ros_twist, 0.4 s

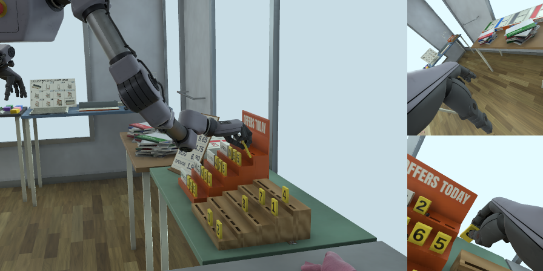R 371 -630 211, 37 -46 -81, 31 -75 58, 0, tips 15 39 123, 21 55 125, 5 54 124, -12 42 57, -28 39 52. L 592 425 346, 0 0 -100, -100 0 0, 96, tips 15 12 123, 26 -105 124, 5 -106 125, -16 -106 122, -40 -102 103. Base. Camera -1168 -868 547, 95 24 -19, 24 -97 -2

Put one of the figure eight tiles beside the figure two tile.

right_twist: {linear: {x: 0.197, y: 0.017, z: 0.031}, angular: {x: -0.17, y: -0.19, z: -0.02}}
right_gripper: {position: 0.000}
right_thumb: {thumb_x: 0.000, thumb_y: 0.000, thumb_z: 0.000}
right_index: {index_x: 0.000, index_y: 0.000, index_z: 0.000}
right_middle: {middle_x: 0.000, middle_y: 0.000, middle_z: 0.000}
right_ring: {ring_x: 0.000, ring_y: 0.001, ring_z: -0.003}
right_little: {little_x: 0.000, little_y: 0.001, little_z: -0.003}
left_twist: {linear: {x: 0.000, y: 0.000, z: 0.000}, angular: {x: 0.00, y: 0.00, z: 0.00}}
left_gripper: {position: 0.096}
left_thumb: {thumb_x: 0.000, thumb_y: 0.000, thumb_z: 0.000}
left_index: {index_x: 0.000, index_y: 0.000, index_z: 0.000}
left_middle: {middle_x: 0.000, middle_y: 0.000, middle_z: 0.000}
left_ring: {ring_x: 0.000, ring_y: 0.000, ring_z: 0.000}
left_little: {little_x: 0.000, little_y: 0.000, little_z: 0.000}
cmd_vel: {linear: {x: 0.000, y: 0.000}, angular: {z: 0.000}}
